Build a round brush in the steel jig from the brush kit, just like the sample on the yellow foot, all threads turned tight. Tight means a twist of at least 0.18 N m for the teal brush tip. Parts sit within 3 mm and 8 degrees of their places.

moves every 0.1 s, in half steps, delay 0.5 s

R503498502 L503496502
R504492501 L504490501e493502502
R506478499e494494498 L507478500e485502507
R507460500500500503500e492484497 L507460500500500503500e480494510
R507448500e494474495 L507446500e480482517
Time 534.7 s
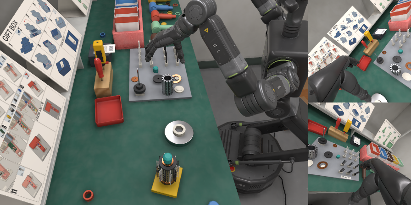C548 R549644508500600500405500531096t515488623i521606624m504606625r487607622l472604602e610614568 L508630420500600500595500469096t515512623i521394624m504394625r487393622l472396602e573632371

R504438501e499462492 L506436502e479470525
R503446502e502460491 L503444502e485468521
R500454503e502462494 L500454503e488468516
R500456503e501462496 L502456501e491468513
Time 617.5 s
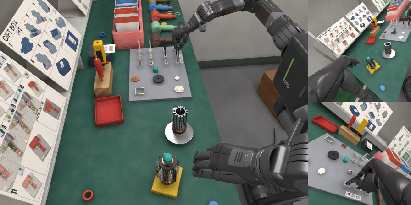C548 R527678504491600501401491510000t515540624i516553625m506543570r490540562l479540555e625638540 L537626311508598516589500454096t515512623i521394624m504394625r487393622l472396602e604634274

R498464384498520499500e401418439
R498464384498522499500e400418426
R500464386500522500500m500501498r499501499l500501499e402426413
R500464386500520500500e410432404
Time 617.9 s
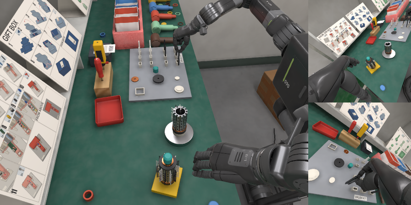C548 R527672488492600502403491521000t515540624i516553625m507543566r491540559l479540553e615630538 L537626311508598515589500454096t515512623i521394624m504394625r487393622l472396602e604634274

R498464384500520500500e417436394
R499464387498520499500m500501500r500501499e429442388
R499462387500520500500
R501462387500520500500
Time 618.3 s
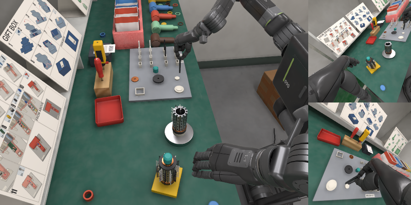C548 R527665465492600503406492534000t515540624i516553625m507543564r491541558l478541552e595615526 L537626311508598515589500454096t515512623i521394624m504394625r487393622l472396602e604634274

R501464387500522500500
R500464388497522500500
R501464391499520502500e485462372
R500466396500518500500e500458371
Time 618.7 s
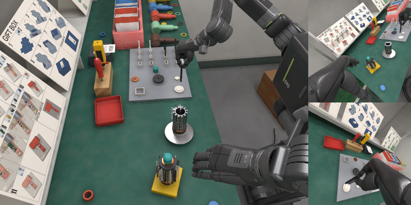C548 R526658442493600504412492547000t515540624i516553625m507545563r490542556l478542551e579602506 L537626310508598516589500454096t515512623i521394624m504394625r487393622l472396602e605634274

R500468408500516500500e505470385
R501476428499514502500
R501484451499510502500
R500492473499506502500
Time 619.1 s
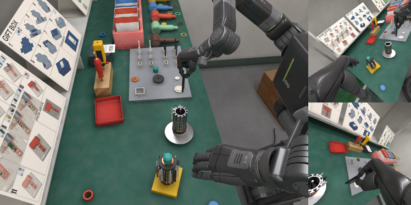C548 R526651419493600505420492559000t515540624i516553625m507545563r490542556l478542551e569595481 L537626310508598516589500454096t515512623i521394624m504394625r487393622l472396602e604634274

R501500488
R502504497
R503506500
R503506500
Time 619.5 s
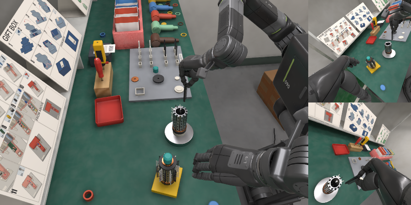C548 R526646402494600506427491568000t515540624i516553625m507545563r490542556l478542551e570589459 L537626310508598516589500454096t515512623i521394624m504394625r487393622l472396602e604634274

R502506501
hold
hold
hold
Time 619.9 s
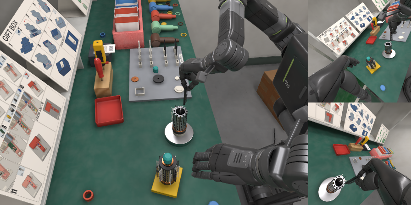C548 R526646399494600506428491569000t515540624i516553625m507545563r490542556l478542551e569590454 L537626310508598516589500454096t515512623i521394624m504394625r487393622l472396602e604633274

hold
hold
R505496504
hold
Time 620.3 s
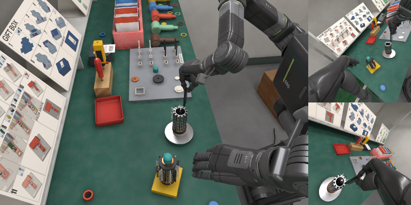C548 R526647399494600506428491569000t515540624i516553625m507545563r490542556l478542551e569590454 L537626310508598516589500454096t515512623i521394624m504394625r487393622l472396602e604634274

R504496505
hold
hold
hold
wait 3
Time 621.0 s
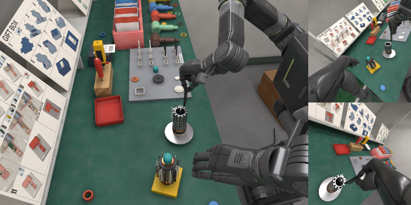C548 R526647399493600506428491569000t515540624i516553625m507545563r490542556l478542551e569590454 L537626310508598516589500454096t515512623i521394624m504394625r487393622l472396602e604634274

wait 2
R500504503
R500508503502498501500
R500510503
R502508501
R502508501
R503508502
R503508502
